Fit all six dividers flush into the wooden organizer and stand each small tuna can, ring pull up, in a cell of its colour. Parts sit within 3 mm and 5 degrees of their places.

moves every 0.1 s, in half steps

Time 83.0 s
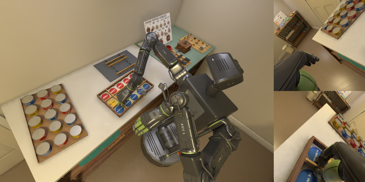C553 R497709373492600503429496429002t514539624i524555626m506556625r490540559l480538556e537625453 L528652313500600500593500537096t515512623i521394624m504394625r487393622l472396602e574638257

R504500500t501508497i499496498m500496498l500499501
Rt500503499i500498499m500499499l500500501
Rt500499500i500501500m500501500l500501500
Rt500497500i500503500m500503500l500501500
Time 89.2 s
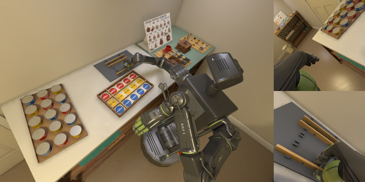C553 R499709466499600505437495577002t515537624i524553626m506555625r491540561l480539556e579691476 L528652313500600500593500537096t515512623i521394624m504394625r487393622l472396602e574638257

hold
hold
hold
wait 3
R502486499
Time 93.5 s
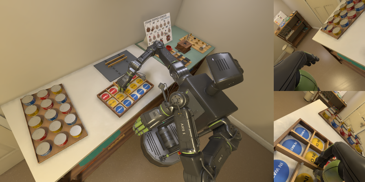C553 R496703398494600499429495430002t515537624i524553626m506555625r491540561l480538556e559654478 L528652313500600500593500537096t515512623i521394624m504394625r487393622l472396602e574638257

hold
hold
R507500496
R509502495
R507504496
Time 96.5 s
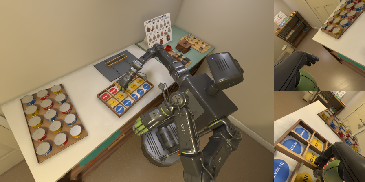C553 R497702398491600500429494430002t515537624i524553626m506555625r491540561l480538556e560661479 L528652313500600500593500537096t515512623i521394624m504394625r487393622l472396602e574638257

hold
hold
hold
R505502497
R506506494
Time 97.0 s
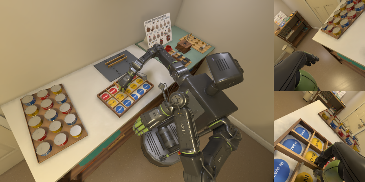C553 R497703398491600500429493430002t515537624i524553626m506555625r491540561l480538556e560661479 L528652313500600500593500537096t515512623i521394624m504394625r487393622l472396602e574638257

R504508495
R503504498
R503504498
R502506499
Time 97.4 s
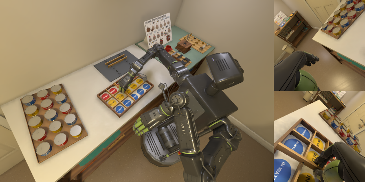C553 R497704398491600500429493430002t515537624i524553626m506555625r491540561l480538556e560661479 L528652313500600500593500537096t515512623i521394624m504394625r487393622l472396602e574638257

R502506499
hold
R503506501502502499500
hold
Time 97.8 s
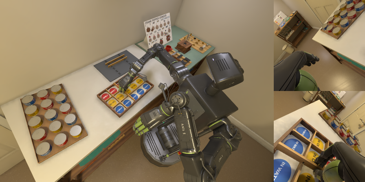C553 R497704398490600500429493430002t515538624i524553626m506555625r491540561l480538556e560660479 L528652313500600500593500537096t515512623i521394624m504394625r487393622l472396602e574638257

hold
R506512503493500508500e529586502
R508520507488502516500e549636497
R508524509491504512500l500499501e544600496
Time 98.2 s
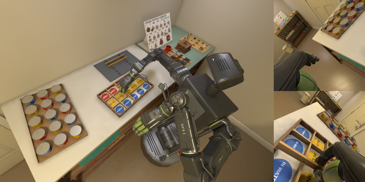C553 R498705398484599495429486431001t514538624i524553626m506555625r491540561l480538556e565674478 L528652313500600500593500537096t515512623i521394624m504394625r487393622l472396602e574638257

R504522507
R503514501
R501506497
R502502496l501499501
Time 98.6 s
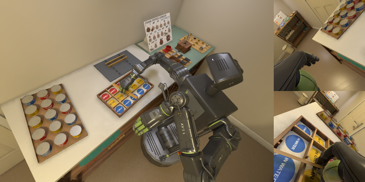C553 R498709399483598495429484432000t515542622i523550625m506551624r491540561l479537557e568679478 L528652313500600500593500537096t515512623i521394624m504394625r487393622l472396602e574638257

R502498499
hold
Rl501499501
hold
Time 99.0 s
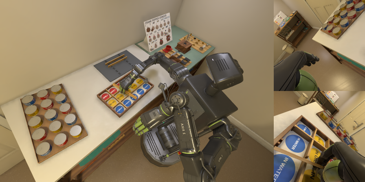C553 R498709399482598495429484432000t515542622i523550625m506551624r491540561l480535558e568679478 L528652313500600500593500537096t515512623i521394624m504394625r487393622l472396602e574638257

Rl501500501 L502498499501502502500
Rl501500501 L499498498500510504500e512492489
L496498498501520506500e525484476
L494498497502532508500e536484466
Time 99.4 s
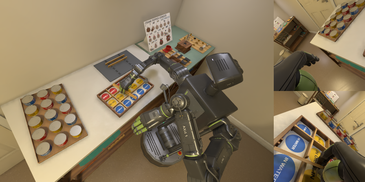C553 R498709399483598495429484432000t515542622i523550625m506551624r491540561l480535559e568679478 L526652313497600501596503527096t515512623i521394624m504394625r487393622l472396602e576636255

Rl500499501 L489498497503540510500
L486498496503546512500
L485500497503550512500
Rl501500501 L485498497505550513500
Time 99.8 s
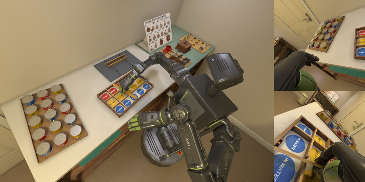C553 R498709399482598495429484432000t515542622i523550625m506551624r491540561l480534560e568679478 L523652313489599505599511492096t515512623i521394624m504394625r487393622l472396602e582641248

L484498496505550513500
L484500496504550514500
L484500496504550514500
L485500497504550514500
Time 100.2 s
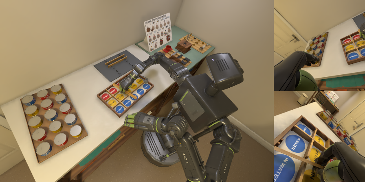C553 R498709399482598495429484432000t515542622i523550625m506551624r491540561l480534560e568679478 L518652313483598513588521458096t515512623i521394624m504394625r487393622l472396602e585650243

L485500497503548512500
L486500496504544511500
L489498497503538510500
L494498497502528508500
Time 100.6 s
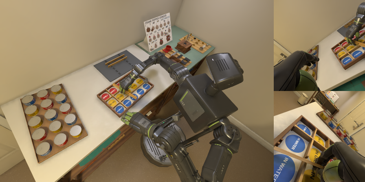C553 R498709399483598495429484432000t515542622i523550625m506551624r491540561l480534560e568679478 L515652313480596521569528434096t515512623i521394624m504394625r487393622l472396602e585656244

L496498498501518506500
hold
L503498498500502500500
hold
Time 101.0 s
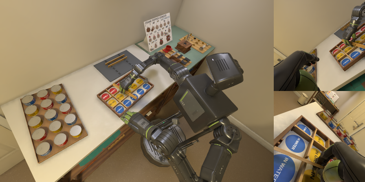C553 R498709399482598495429484432000t515542622i523550625m506551624r491540561l480534560e568679478 L514652313480595522565530430096t515512623i521394624m504394625r487393622l472396602e584658244

hold
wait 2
L506498499
hold
hold
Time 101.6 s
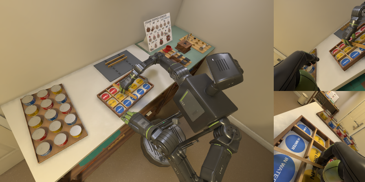C553 R498709399483598495429484432000t515542622i523550625m506551624r491540561l480534560e568679478 L515652313480595522565530430096t515512623i521394624m504394625r487393622l472396602e584658244

hold
Ri500503500m499504501
Rm499503500
hold
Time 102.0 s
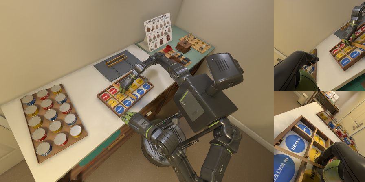C553 R498709399483598495429484432000t515544622i523553625m505554624r491540561l480534560e568679478 L515652313480595522565530430096t515512623i521394624m504394625r487393622l472396602e584658244

Ri500503500m499503500
hold
Ri499503500m500503500
Ri499503500m500503500
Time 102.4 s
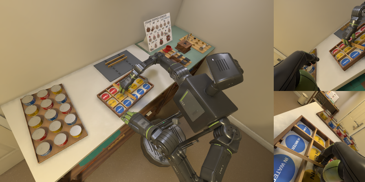C553 R498709399483598495429484432000t516546621i523557625m504557624r491540561l480534560e568679478 L515652313480595522565530430096t515512623i521394624m504394625r487393622l472396602e584658244

hold
Ri499503500m500503500
Rm500503500
Ri499503500m500503500
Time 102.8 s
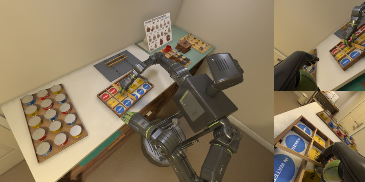C553 R498709399483598495429484432000t516547621i522560625m504561624r491540561l480534560e568679478 L515652313480595522565530430096t515512623i521394624m504394625r487393622l472396602e584658244

Rm500503500
Ri499503500m500504501
Rm500504501
Ri499502500m500503500
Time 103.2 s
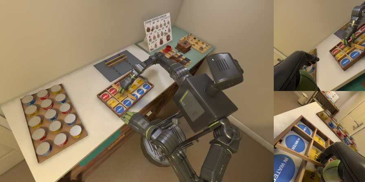C553 R498709399483598495429484432002t516547621i521563625m504565625r491540561l480534560e568679478 L515652313480595522565530430096t515512623i521394624m504394625r487393622l472396602e584658244

Ri500502500m500503500
Ri500502500m500503500
Ri500502500m500504500
Ri500502500m500504500
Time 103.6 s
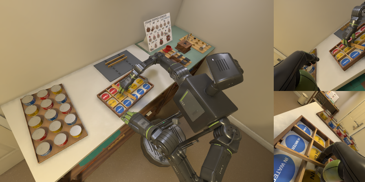C553 R498709399483598495429484432005t516547621i521565625m504569625r491540561l480534560e568679478 L515652313480595522565530430096t515512623i521394624m504394625r487393622l472396602e584658244

Ri500503500m500504500
Ri500503500m500504501
Ri500503500m500504501
Ri500503500m500504500
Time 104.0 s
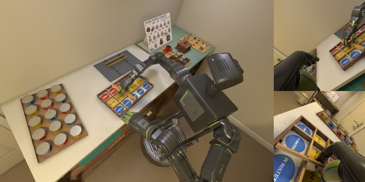C553 R498709399483598495429484432009t516547621i521569625m504574625r491540561l480534560e568679478 L515652313480595522565530430096t515512623i521394624m504394625r487393622l472396602e584658244

Ri500504500m500503500
Ri500504500m500503500
Ri500504500m500504500
R502498499500498500500i500504500
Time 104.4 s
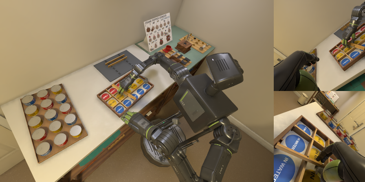C553 R498709399483598495429484432014t516547621i521573625m504578625r491540561l480534560e568679478 L515652313480595522565530430096t515512623i521394624m504394625r487393622l472396602e584658244

R502498499495492499500i500504500
R501496502490486499500i500504500
R502496503486482499500i500504500
R503496505486482499500
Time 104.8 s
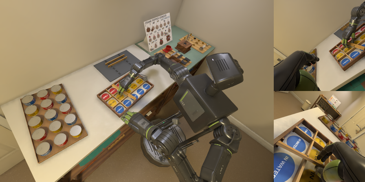C553 R498709399485598487435480427017t516547621i521578625m504580625r491540561l480534560e570682478 L515652313480595522565530430096t515512623i521394624m504394625r487393622l472396602e584658244

R504494507490486499500
R506492506493492500500
R507492505497496499500
R505494504
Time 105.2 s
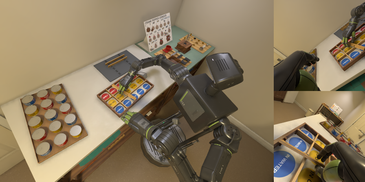C553 R499709400487597480441476423018t516547621i521580625m504580625r491540561l480534560e573685477 L515652313480595522565530430096t515512623i521394624m504394625r487393622l472396602e584658244

R504494502
hold
hold
hold
Rt499478504i503489500m502488500r499500506l499505499
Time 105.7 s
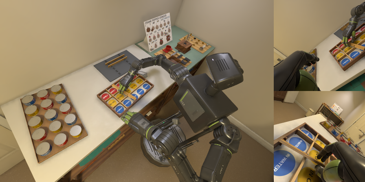C553 R499708400487597480441476423018t516547621i521580625m504580625r491540561l480534560e573685477 L515652313480595522565530430096t515512623i521394624m504394625r487393622l472396602e584658244

hold
R501496497t499482503i502497500m502496500
Ri501496500m501495500r500500501l500501500
R501496497t500498500i500497500m500495499
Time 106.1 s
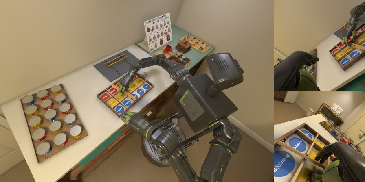C553 R499708400487597480441476423031t515526624i524572625m507572626r490540566l479539559e572684478 L515652313480595522565530430096t515512623i521394624m504394625r487393622l472396602e584658244

R501496497
R501494495
R501494495m500497499
R500492496m500497499
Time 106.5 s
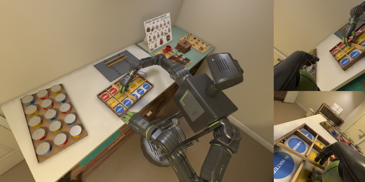C553 R498708399487597480441476423028t515526624i524568626m506568625r490540566l479539559e571684478 L515652313480596522565530430096t515512623i521394624m504394625r487393622l472396602e584658244

R499492494
R499492494m499500500
R499494494m500501501
R499494494m500502501
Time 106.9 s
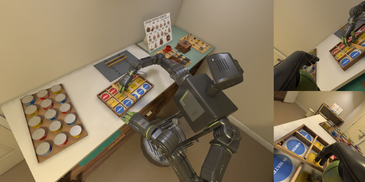C553 R497707398487597480441476423027t515526624i524568626m506567625r490540566l479539559e570682478 L515652313480595522565530430096t515512623i521394624m504394625r487393622l472396602e584658244

R500494496
R501494497
hold
hold
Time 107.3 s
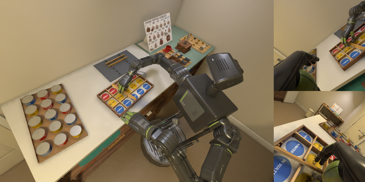C553 R497706398487597480441476423028t515526624i524568626m506568626r490540566l479539559e569681478 L515652313480595522565530430096t515512623i521394624m504394625r487393622l472396602e584658244

hold
R503498498t500505500i500495500m500494500
R503500498
Rt500505500i500494500m500494500
Rt500504500i500494500m500494500
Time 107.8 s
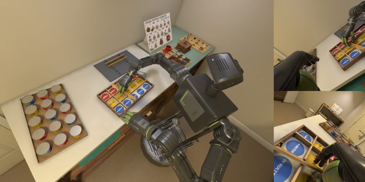C553 R497706398487597480441476423017t515531624i524563626m506562626r490540566l479539559e569681478 L515652313480595522565530430096t515512623i521394624m504394625r487393622l472396602e584658244

R503498501t500504500i500494500m500494500
Rt500504500i500494500m500494500
Rt500505500i500494500m500494500
Rt500505500i500494500m500494500
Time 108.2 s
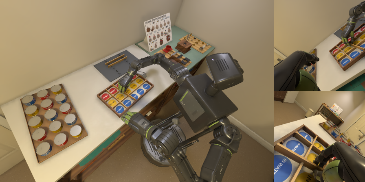C553 R497706398487597480441476423005t515535625i524555626m506555626r490540566l479539559e569681478 L515652313480595522565530430096t515512623i521394624m504394625r487393622l472396602e584658244

Rt500505500i500494499m500495499
Rt500503499i499498499m500497498
Rt501508497i499497498m500496497r500501498l500500498
Rt501512495i499496498m499494496r500500497
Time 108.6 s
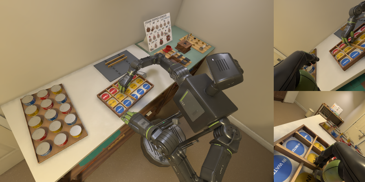C553 R497706398487597480441476423003t515536625i524553625m507554626r490540565l479539558e569681478 L515652313480595522565530430096t515512623i521394624m504394625r487393622l472396602e584658244

Rr500500497l501500497
Rt501512496i499495498r500500497
Rr500500497l501501497
Rr500500497
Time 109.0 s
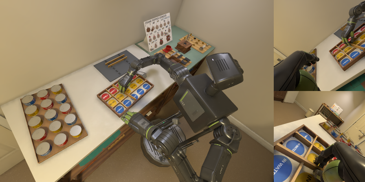C553 R497706398487597480441476423002t515537624i524553625m506554625r490540561l479540555e569681478 L515652313480595522565530430096t515512623i521394624m504394625r487393622l472396602e584658244

hold
Rr500501497l500500498
Rl501499501
hold
Rr500500499
hold
Rl501499501
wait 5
R502490499
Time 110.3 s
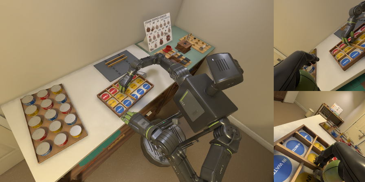C553 R497706398487597480441476423002t515537624i524553625m506554625r490541558l480538555e569681478 L515652313480595522565530430096t515512623i521394624m504394625r487393622l472396602e584658244

R503482498
R503476498
R502476499
R501480497505504497500
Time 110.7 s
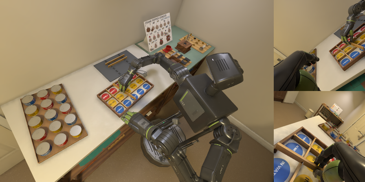C553 R497703398487597480441476423002t515537624i524553625m506554625r490541558l480538555e568680478 L515652313480595522565530430096t515512623i521394624m504394625r487393622l472396602e584658244

R500488496510510494500
R498494492515512494500
R499496491515512494500
R500498493513512495500
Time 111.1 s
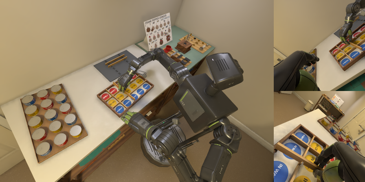C553 R496701397490599491434487427002t515537624i524553625m506554625r490541558l480538555e563668479 L515652313480596522565530430096t515512623i521394624m504394625r487393622l472396602e584658244

R500498496510508497500
R501498497506504499500
hold
hold
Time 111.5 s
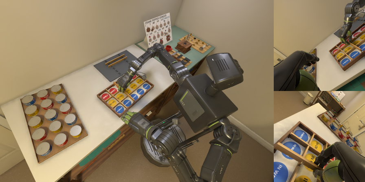C553 R496702397492600496430491429002t515537624i524553625m506554625r490541558l480538555e560659479 L515652313480595522565530430096t515512623i521394624m504394625r487393622l472396602e584658244

R504498502500498500500
R504500507499496498500
R503502505
R503502501
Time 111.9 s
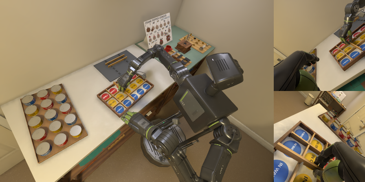C553 R496702398492600495431491428002t515537624i524553625m506554625r490541558l480538555e561663479 L515652313480595522565530430096t515512623i521394624m504394625r487393622l472396602e584658244

R503502498
R503502498
R502504499
R502502499
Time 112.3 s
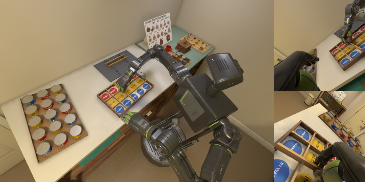C553 R496703398493600495431491428002t515537624i524553625m506554625r490541558l480538555e561663479 L515652313480595522565530430096t515512623i521394624m504394625r487393622l472396602e584658244

R502500499
hold
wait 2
R503498498
R505500497
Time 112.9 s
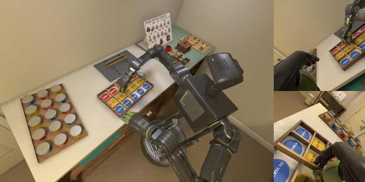C553 R496704398493600495431492428002t515537624i524553625m506554625r490541558l480538555e561662479 L515652313480595522565530430096t515512623i521394624m504394625r487393622l472396602e584658244

R505502497
R503504498
R502504499
R502504499
